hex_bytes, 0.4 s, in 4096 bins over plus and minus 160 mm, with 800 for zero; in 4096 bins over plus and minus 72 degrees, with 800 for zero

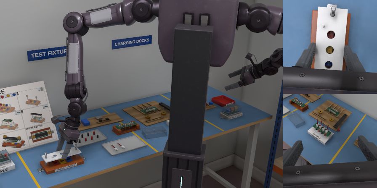R 449 642 1752, -76 52 39, 32 -22 92, 110. L -323 865 1419, -33 92 -20, -53 0 85, 55. Base. Camera 922, 1 38 93, 100 -2 0

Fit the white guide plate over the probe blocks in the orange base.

8008008008008008000007E08068658008008005C5800800800
